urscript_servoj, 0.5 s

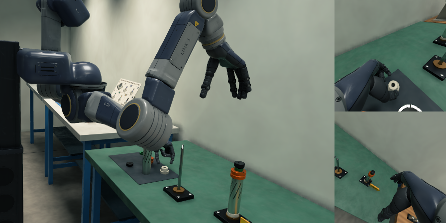R joints 80 95 -28 84 85 -115 3, 374 -459 463, 0 0 -100, 100 0 0, 96, tips 15 -12 123, 21 106 124, 4 106 125, -13 107 122, -28 104 102. L joints 43 59 -87 77 77 -44 16, 564 74 57, -16 -44 -88, -94 34 0, 30, tips 15 -16 125, 15 -77 125, 6 -43 74, -10 -40 66, -21 -39 59. Torso joints 578. Base. Camera -160 -1034 549, 53 83 -19, 85 -53 8
servoj([1.4012, 1.6609, -0.4841, 1.4594, 1.4857, -2.0150, 0.0525]) # right
rq_move(0) # right
set_thumb([0.015, -0.012, 0.123]) # right
set_index([0.021, 0.106, 0.124]) # right
set_middle([0.004, 0.106, 0.125]) # right
set_ring([-0.013, 0.107, 0.122]) # right
set_little([-0.028, 0.104, 0.102]) # right
servoj([0.7502, 1.0376, -1.5107, 1.3496, 1.3497, -0.7707, 0.2802]) # left
rq_move(176) # left
set_thumb([0.015, -0.016, 0.125]) # left
set_index([0.015, -0.077, 0.125]) # left
set_middle([0.006, -0.043, 0.074]) # left
set_ring([-0.010, -0.040, 0.066]) # left
set_little([-0.021, -0.039, 0.059]) # left
set_torso([0.578])
set_base([0.000, 0.000, 0.0000])

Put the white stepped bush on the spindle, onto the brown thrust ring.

servoj([0.7409, 0.9762, -1.5220, 1.2921, 1.3411, -0.7286, 0.2152]) # left
rq_move(177) # left
set_index([0.015, -0.078, 0.125]) # left
set_middle([0.006, -0.044, 0.074]) # left
set_little([-0.021, -0.039, 0.060]) # left
set_base([0.000, 0.000, -0.0001])
